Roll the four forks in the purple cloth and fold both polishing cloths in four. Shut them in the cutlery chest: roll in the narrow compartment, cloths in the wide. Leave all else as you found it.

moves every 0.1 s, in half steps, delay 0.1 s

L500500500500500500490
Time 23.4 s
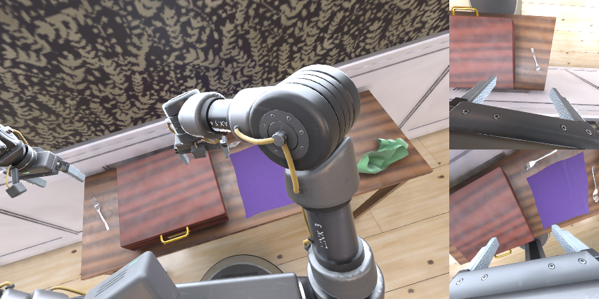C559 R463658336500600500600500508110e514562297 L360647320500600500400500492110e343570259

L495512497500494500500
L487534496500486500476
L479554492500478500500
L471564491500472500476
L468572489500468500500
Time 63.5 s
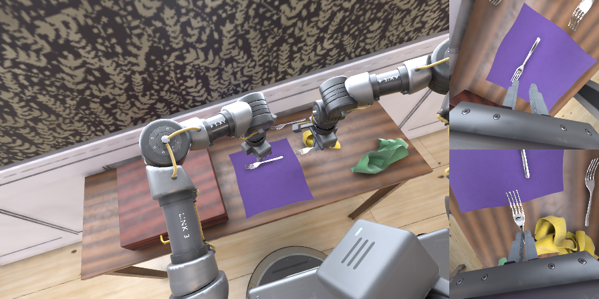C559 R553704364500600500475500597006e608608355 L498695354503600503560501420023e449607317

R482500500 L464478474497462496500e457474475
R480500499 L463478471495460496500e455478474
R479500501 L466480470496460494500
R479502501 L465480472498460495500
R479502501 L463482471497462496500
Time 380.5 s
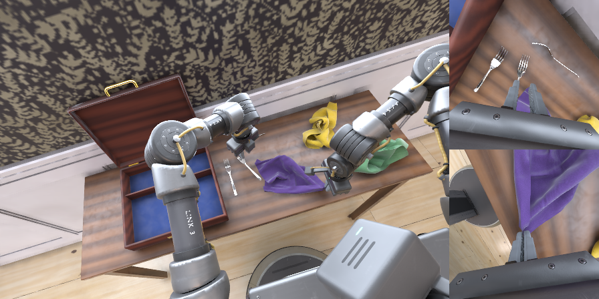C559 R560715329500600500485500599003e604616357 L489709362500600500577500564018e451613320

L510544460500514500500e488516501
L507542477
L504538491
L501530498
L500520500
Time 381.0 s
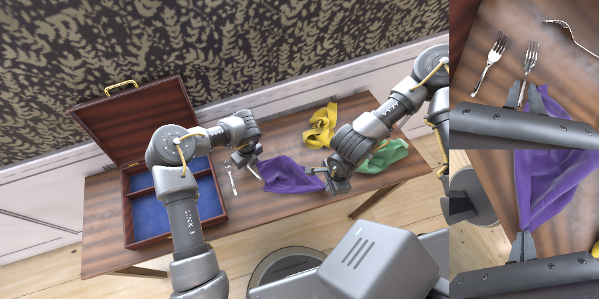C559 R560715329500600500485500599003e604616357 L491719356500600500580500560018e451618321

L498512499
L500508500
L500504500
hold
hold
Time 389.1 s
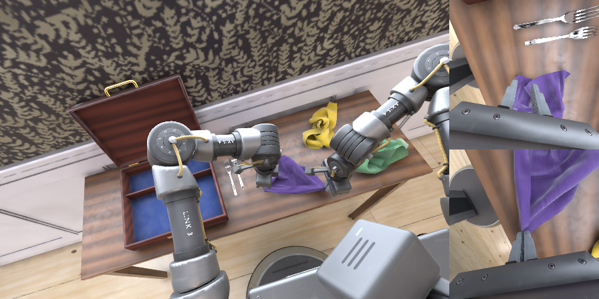C559 R560715329500600500485500599003e604616357 L505712336500600501513499599028e452615321

L496540494
L497532496
L501522498
L500516500
L500514500
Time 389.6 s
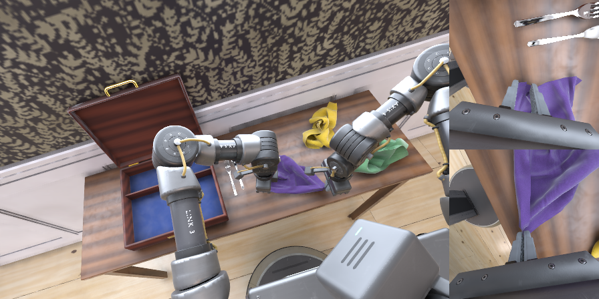C559 R560715329500600500485500599003e604616357 L504719335500600501513499599025e452620322

L500512500
L500508500
hold
hold
L501500498
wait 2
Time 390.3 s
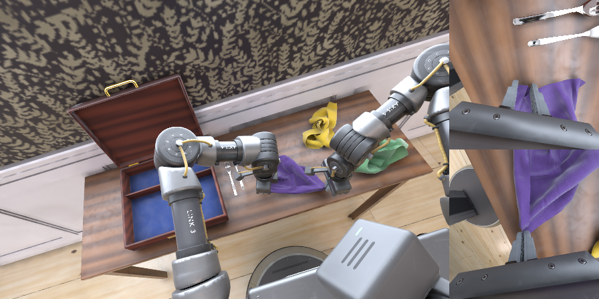C559 R560715329500600500485500599003e604616357 L504721335500600501513499599025e452622322

L500500500
L500500500500500500496
hold
L499500497500500500492
hold
L499500497500500500496
L499500497
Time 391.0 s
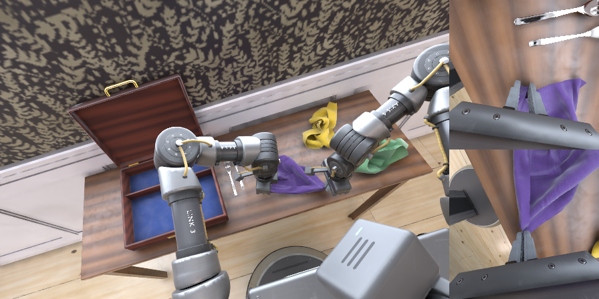C559 R560715329500600500485500599003e604616357 L504721334500600501513499599013e452622322

L500500496500500500496
hold
L499500497500500500497
L499500497
L499500497
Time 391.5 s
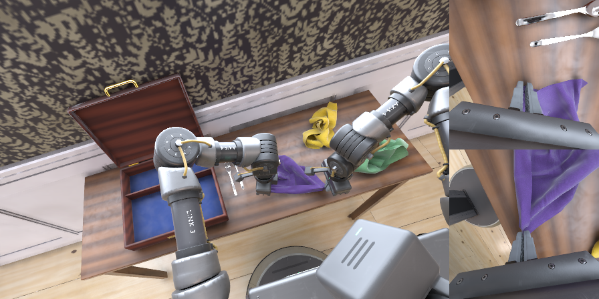C559 R560715329500600500485500599003e604616357 L504721334500600501513499599006e452622322

L499500497
L499500497
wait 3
L499492497
L500482496
L500474496
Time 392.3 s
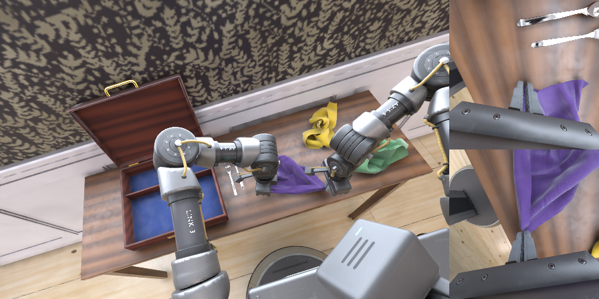C559 R560715329500600500485500599003e604616357 L504720333500600501513499599006e452621322

L500472496
L500476496
L500480496e498478495
L499488497
hold
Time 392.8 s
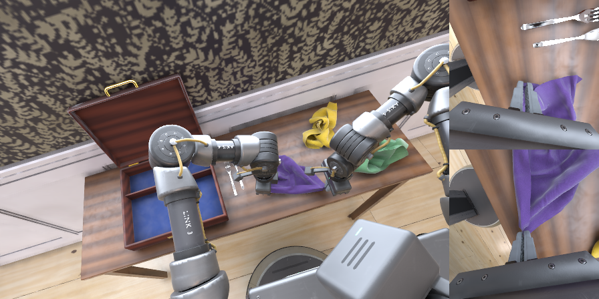C559 R560715329500600500485500599003e604616357 L504714332500600501513499599006e451616321

hold
hold
R494482513502498501500 L494482504502496501500
R489462523504498500500 L489464508504490500500
R484448532506498501500 L485450513506486501500
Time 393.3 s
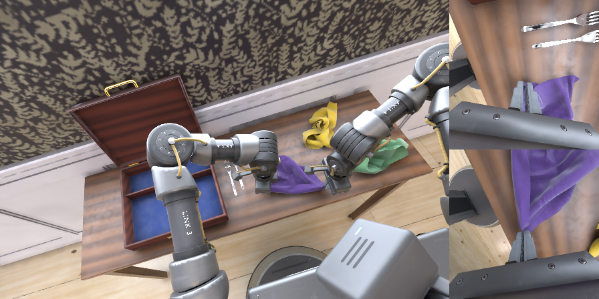C559 R559712331500600501484499599003e605613356 L503711333500600502510498600006e450614320

R484444534508496502500e508448484 L483446512506484501500
R483438541508496502500e511444481 L481442516508484502500
R484434543508496502500e511442477 L481440517508484502500
R482434542508496502500e513450477 L482438518508484502500
R482434542510496503500e510454478 L484438519508486502500
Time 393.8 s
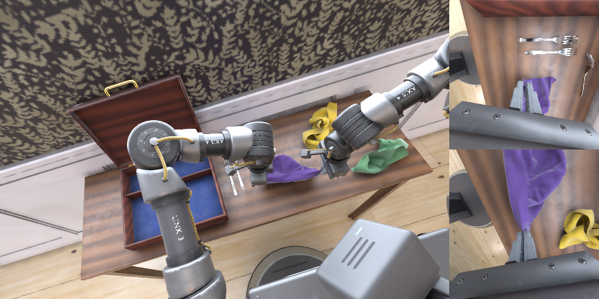C559 R554696341498600508481492598003e608599351 L499696337498600508496492600006e446603315

R483436541510496503500 L485438522511488501500
R485436541510496503500 L487438523511490501500
R485434541511498501500 L486436524511490501500e499448471
R484430543513498502500 L484430528513490502500e507432461
R483430541514498502500 L484428528513492502500e507436461
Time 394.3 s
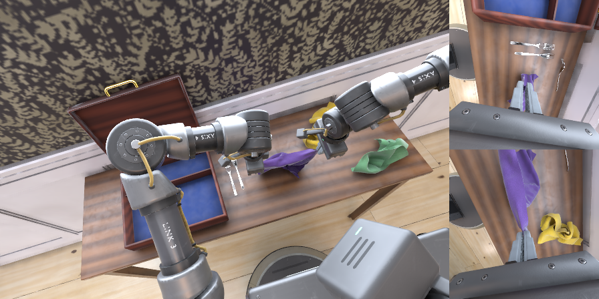C559 R550680351496599516479483596003e610589346 L495680343496598517486482597006e445590308

R485430541513498504500 L486428529513492502500e505450467
R484428543514498502500 L487430532514492502500
R484430543514498502500e499454466 L486430533514492502500
R485434541514498502500e493446459 L485432531514494502500
R486436538513498502500e495456464 L487436527513494502500
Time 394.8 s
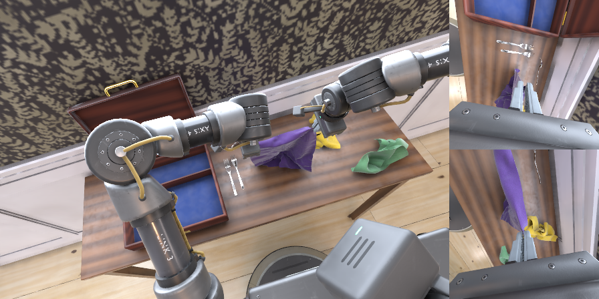C559 R546662362493596528477471593003e610578338 L491662350493596528481471594006e446579300

R488440534512498503500e497470474 L490442526513494502500e509464471
R489448532512498503500 L491448524511494501500e516460468
R492458527510498503500 L492456521509496500500e513466473
R492464521 L494464517508496502500
R494478513504500500500 L495478511
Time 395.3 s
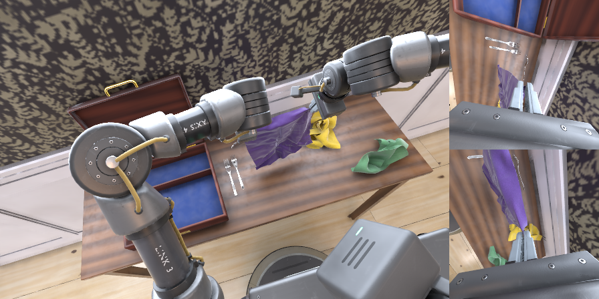C559 R543650369490593535477464590003e609573333 L489650356491593536477463590006e448571294

hold
hold
hold
hold
hold
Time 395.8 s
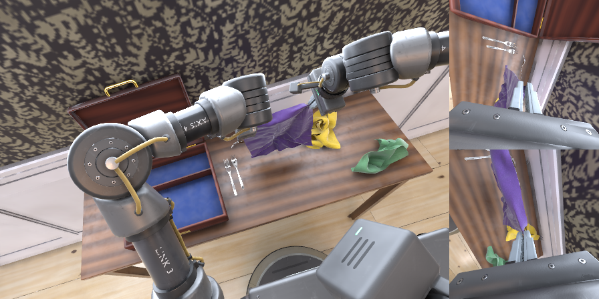C559 R543649370491593536477462590003e609572333 L489649357490592537477462589006e449571293

hold
hold
hold
hold
hold
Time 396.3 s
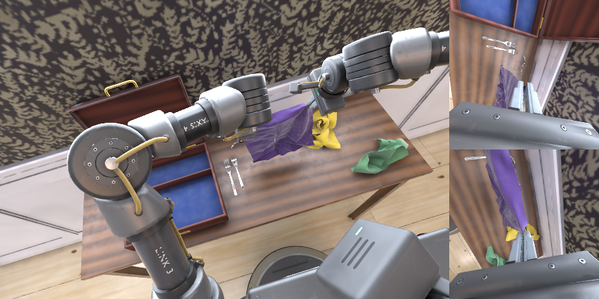C559 R543649370491593536477462590003e609572333 L489649357490592537477462589006e449571293

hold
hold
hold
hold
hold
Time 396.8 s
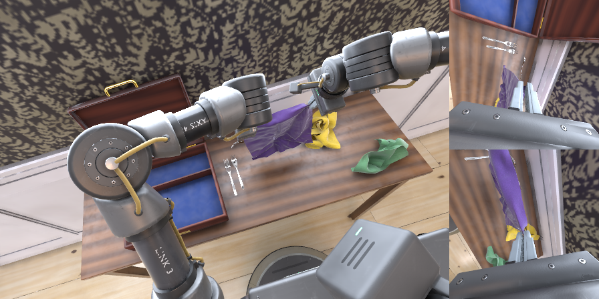C559 R543649370491593536477462590003e609572333 L489649357490592537477462589006e449571293

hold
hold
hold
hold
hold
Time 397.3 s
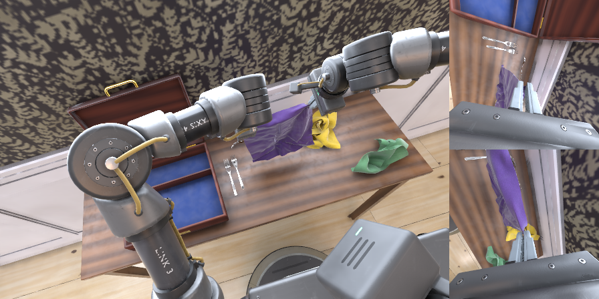C559 R543649370491593536477462590003e609572333 L489649357490592537477462589006e449571293

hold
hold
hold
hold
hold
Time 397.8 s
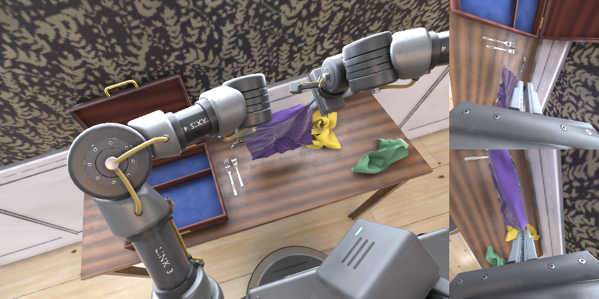C559 R543649370491593536477462590003e609572333 L489649357490592537477462589006e449571293

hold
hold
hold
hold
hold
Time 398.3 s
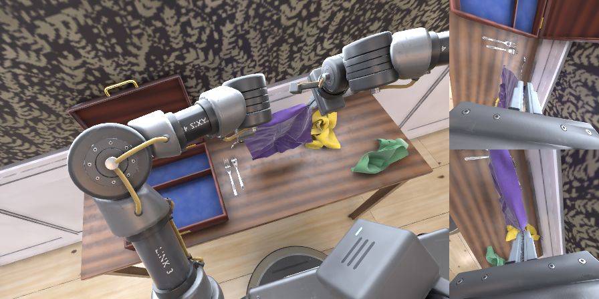C559 R543649370491593536477462590003e609572333 L489649357490592537477462589006e449571293

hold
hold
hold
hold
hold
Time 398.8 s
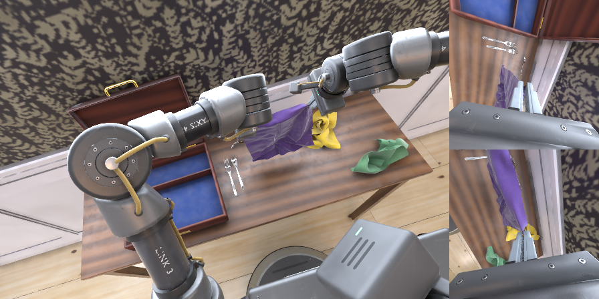C559 R543649370491593536477462590003e609572333 L489649357490592537477462589006e449571293

R499500502 L499500502
R497498516502500501500 L496498513
R493498532 L492498531503500499500
R489498546504500502500 L489498546504500500500
R487498554504500500500 L485498555506500501500
R488496558506500501500 L483496558505500503500
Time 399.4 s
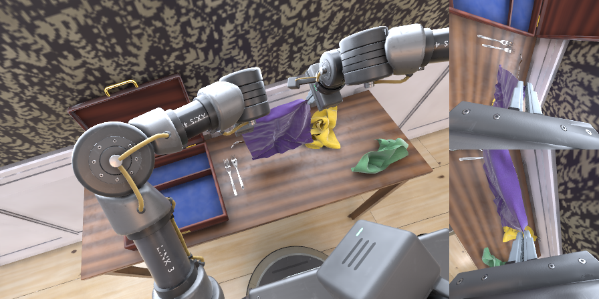C559 R541649377490592538477461589003e606574335 L487649363490592539477460589006e449573296

R488496558506500501500 L484496557505500503500
R487496554505500503500 L486496553505500503500
R488498548505500503500 L486496547
R492498536 L490498535504500500500
R493498523e488500501 L493498523
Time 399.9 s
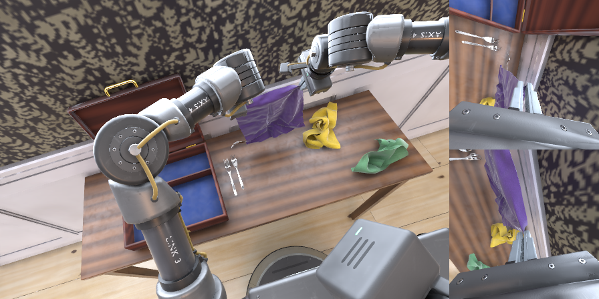C559 R538648390489590541477457587003e602577338 L483648376489590542477457587006e452577300

R497502510 L497504510
R500508500 L500510500
R503522495502500501500 L502520496
R503528495 L503528495e496506503
R501534494 L503534495
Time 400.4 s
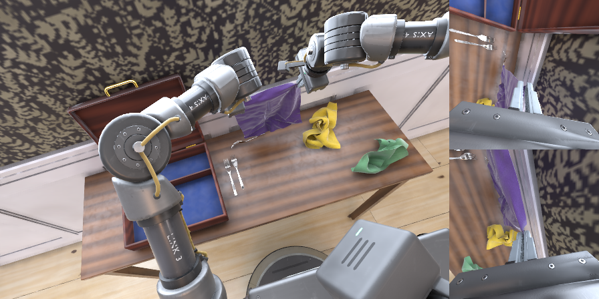C559 R538651392489590543478456587003e602579339 L482651378489590543477456587006e452578301

R502534492 L503534490
R504536482 L503536484
R506538474498500499500 L506540474
R509544462 L509544462498500499500
R513548455496500498500 L512546452496500498500
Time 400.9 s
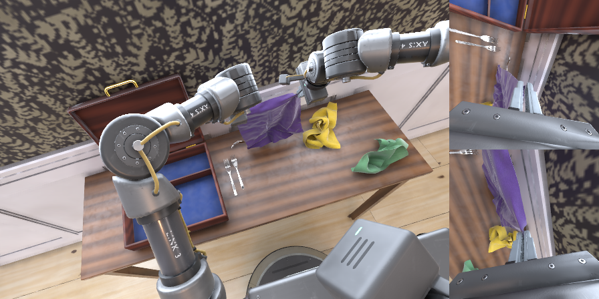C559 R539660388489590542477456587003e604582342 L484660374489590543477456587006e449581303

R513550449496500498500e508508506 L512548448496500500500
R513550446494500499500 L513550446494502499500
R513552446494500499500 L513552446494502499500
R514554447492500498500 L514554447492500498500e497514510
R514556447490500497500 L514556447490500497500e501516512
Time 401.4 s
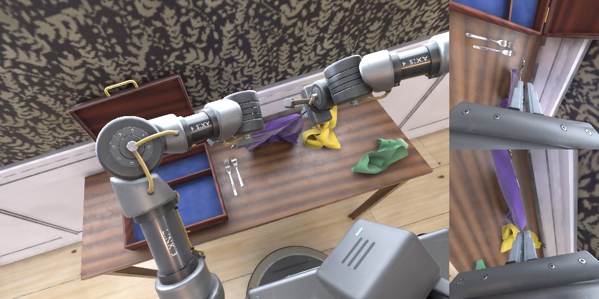C559 R542673375490592539477460589003e605586344 L487673361490591539477459589006e446585305

R513556444488500497500 L515558445488500497500e500520513
R513556444488500497500 L513558444488500497500
R514556443488500497500 L512558443488500497500
R513556444488500497500 L513556444490500497500
R513556444490500497500 L515554445490500497500
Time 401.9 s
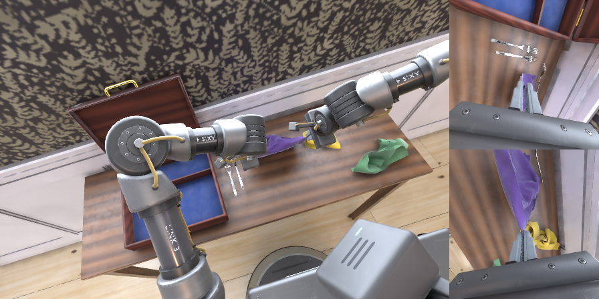C559 R546687361492595530476469592003e603592348 L490687348492595531476468592006e446591309

R514554447492498498500e485524513 L514552447492500498500
R514552447492498498500 L512552448492500498500
R513550449492500498500 L512550448492500498500
R512550448492500498500 L513550446492500498500
R513548451 L513548449494500499500e519528520
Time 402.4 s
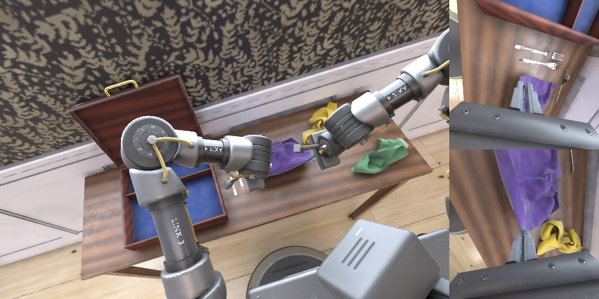C559 R549700348494597523476476594003e599599351 L494700334494597524476475594006e449599314

R513546451496500498500 L512546452495500497500e523526518
R512542452496500498500 L513542455496500498500e523526518
R510538456 L510538456
R511536459497500501500 L511536459
R510534460 L509534462
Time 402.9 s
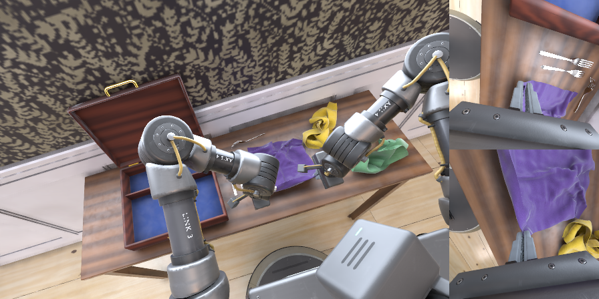C559 R552711336495598521475479594003e591607354 L497711323495598521475478594006e455606319

R509532462 L508532464
R507528466 L507528466
R507524472e458512495 L508524470
R506520478e458500491 L507518477
R503510488e471496491 L504510487
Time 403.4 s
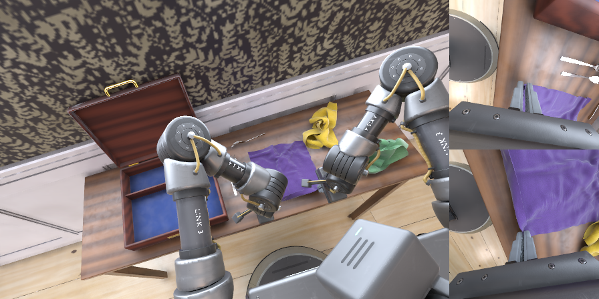C559 R554718328494598520475479595003e582612354 L499718314495598521475478594006e462612322

Re491500496
R501500498
hold
hold
hold
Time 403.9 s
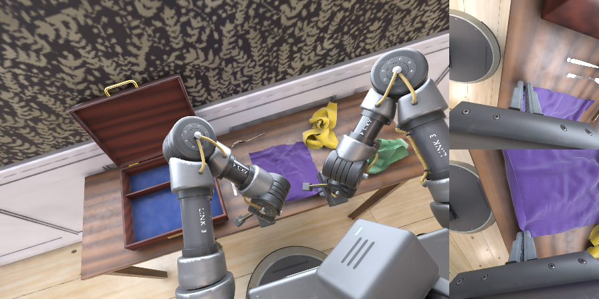C559 R555719327494598520475479595003e581611354 L499719313495598521475478594006e463612322

L498500499
R500498496496500498500 L495500496496500498500
R501496489493500497500 L492498494494500499500
R502496487488500497500 L490496493494500499500
R502496486487500496500 L491496491494500499500
R502496486488500497500 L491496491492500498500
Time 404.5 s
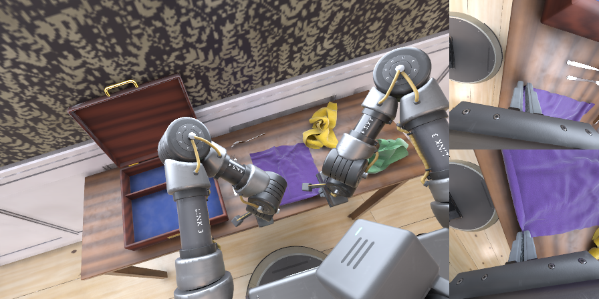C559 R555719325496599514475485596003e584611354 L498719312495598518475482595006e459612321

R502496487490500497500 L492496494495500497495
R502498492494500499500 L495498497496500498500
hold
hold
hold
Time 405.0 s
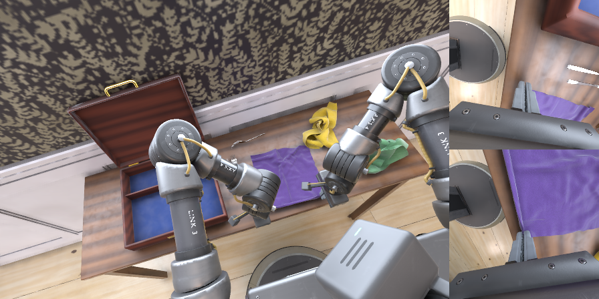C559 R555718323498600509475491596003e586611355 L497718311497599514475486596001e455612321

R500500500
hold
hold
hold
R501500498498500499505 L499500497500500500510
R502500496498500499509 L500500496
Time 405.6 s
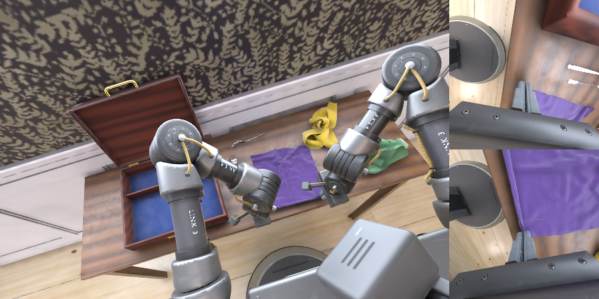C559 R555718323498600508475491596003e586611355 L497718311497599514475486596001e455612321

R502500496498500499500 L501500494
R501500494498500499511 L503500495
R502498492496500498500 L503498493
R502498492496500500500 L502496492500500500504
R501494494496500500500 L502494492
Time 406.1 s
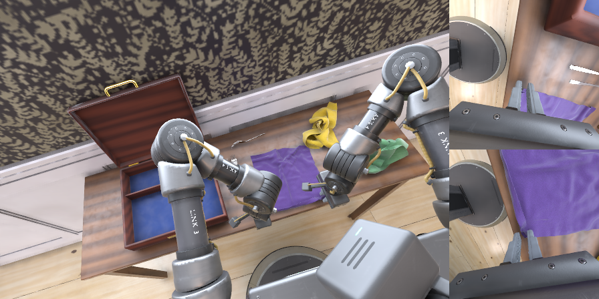C559 R556718321499600506475494597015e587611355 L497718309497599514475486596015e457612321

R501492494494500499504 L501492494
R502484496492500498500 L500486496
R500478500490500497500 L499476497500500500504
R499472502490500497500 L500470500
R499470502492500498500 L500472500
